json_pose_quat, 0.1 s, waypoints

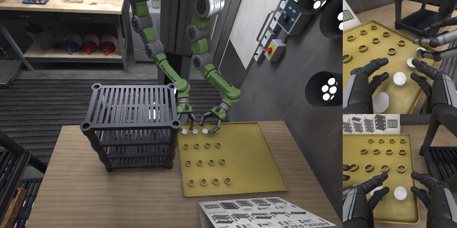R 504 260 72, 73 35 -59, 44 -90 0, 49, tips 18 -33 146, 18 32 146, -18 33 147, -18 -33 147. L 454 377 71, 70 -40 -59, -49 -87 0, 50, tips 18 33 147, 18 -33 146, -18 -33 147, -18 33 146. Base. Camera 1095 300 947, -60 -14 -79, -31 95 7
{"right": {"position": [0.504, 0.260, 0.072], "rotation": [0.102, -0.869, -0.201, -0.441], "gripper": 0.049, "thumb": [0.018, -0.033, 0.146], "index": [0.018, 0.032, 0.146], "middle": [-0.018, 0.033, 0.147], "ring": [-0.018, -0.033, 0.147]}, "left": {"position": [0.454, 0.377, 0.071], "rotation": [0.115, 0.861, -0.228, 0.440], "gripper": 0.050, "thumb": [0.018, 0.033, 0.147], "index": [0.018, -0.033, 0.146], "middle": [-0.018, -0.033, 0.147], "ring": [-0.018, 0.033, 0.146]}, "base": [0.000, 0.000, 0.000]}

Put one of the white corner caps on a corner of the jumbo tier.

{"right": {"position": [0.505, 0.260, 0.072], "rotation": [0.102, -0.869, -0.200, -0.440], "gripper": 0.050, "thumb": [0.018, -0.033, 0.147], "index": [0.018, 0.033, 0.146], "middle": [-0.018, 0.034, 0.147], "ring": [-0.018, -0.034, 0.147]}, "left": {"position": [0.453, 0.377, 0.070], "rotation": [0.117, 0.862, -0.230, 0.436], "index": [0.018, -0.033, 0.147], "middle": [-0.018, -0.034, 0.147], "ring": [-0.018, 0.034, 0.147]}}
